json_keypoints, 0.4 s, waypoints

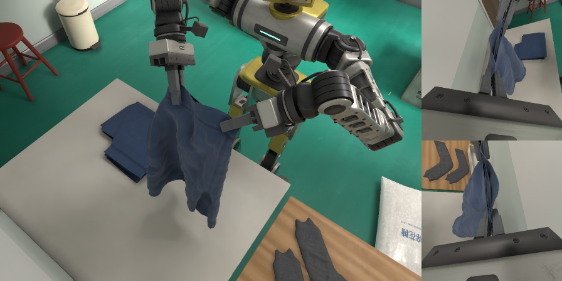R 552 9 531, 51 54 -67, 78 3 62, 6. L 549 142 540, 41 -70 -58, -82 0 -57, 5. Base. Camera 888 342 1052, -46 -33 -82, -61 80 2
{"right": {"points": [490.8, -55.7, 611.2, 542.0, 8.9, 523.1, 562.4, 9.7, 539.3]}, "left": {"points": [500.3, 226.3, 610.4, 538.9, 142.0, 533.2, 559.5, 142.1, 547.5]}, "base": [0.0, 0.0, 0.000]}

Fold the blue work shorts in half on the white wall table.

{"right": {"points": [490.5, -40.4, 625.0, 542.5, 10.8, 528.9, 563.5, 10.9, 543.7]}, "left": {"points": [501.7, 235.1, 607.5, 541.2, 147.9, 534.5, 557.6, 148.0, 546.0]}, "base": [-0.1, 0.0, 0.000]}
